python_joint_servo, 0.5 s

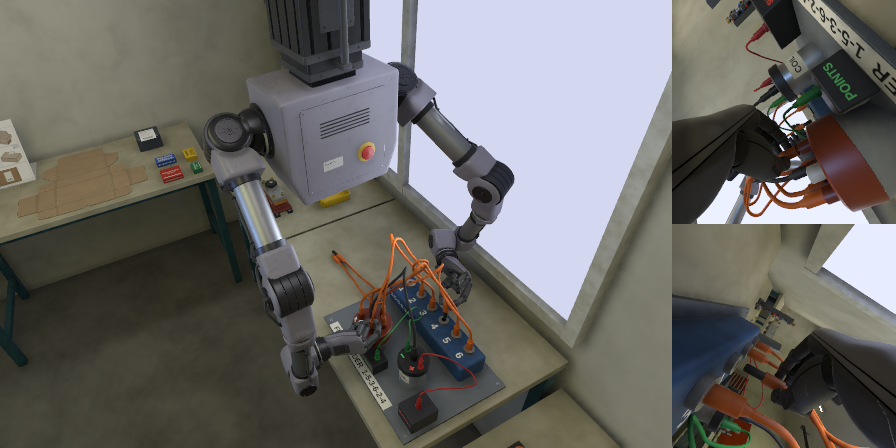R joints -55 22 78 -131 109 -76, -254 -206 973, -43 89 -13, -90 -42 5, 9, tips 15 32 124, 21 58 126, 5 55 125, -12 43 55, -28 40 51. L joints -53 2 55 -98 96 -82, -178 12 959, 45 -89 0, 89 45 -13, 6, tips 12 -46 122, 22 -67 125, 5 -68 125, -12 -43 56, -28 -40 51. Torso joints 759. Base. Camera -843 453 1983, 68 -37 -64, -52 -85 -6
right.servo_j([-0.961, 0.390, 1.364, -2.282, 1.897, -1.329])
right.gripper.move(0.009)
right.move_thumb(0.015, 0.032, 0.124)
right.move_index(0.021, 0.058, 0.126)
right.move_middle(0.005, 0.055, 0.125)
right.move_ring(-0.012, 0.043, 0.055)
right.move_little(-0.028, 0.040, 0.051)
left.servo_j([-0.918, 0.039, 0.958, -1.712, 1.676, -1.435])
left.gripper.move(0.006)
left.move_thumb(0.012, -0.046, 0.122)
left.move_index(0.022, -0.067, 0.125)
left.move_middle(0.005, -0.068, 0.125)
left.move_ring(-0.012, -0.043, 0.056)
left.move_little(-0.028, -0.040, 0.051)
torso.move(0.759)
base.move(0.000, 0.000, 0.000)

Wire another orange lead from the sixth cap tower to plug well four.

right.servo_j([-0.962, 0.391, 1.369, -2.280, 1.898, -1.327])
right.gripper.move(0.000)
right.move_thumb(0.018, 0.057, 0.115)
right.move_index(0.020, 0.044, 0.121)
right.move_middle(0.005, 0.042, 0.119)
right.move_ring(-0.012, 0.042, 0.056)
right.move_little(-0.027, 0.040, 0.051)
left.servo_j([-0.893, 0.042, 0.922, -1.713, 1.666, -1.450])
left.gripper.move(0.000)
left.move_thumb(0.021, -0.083, 0.098)
left.move_index(0.020, -0.044, 0.117)
left.move_middle(0.005, -0.046, 0.115)
left.move_ring(-0.012, -0.042, 0.056)
left.move_little(-0.027, -0.040, 0.051)
torso.move(0.758)
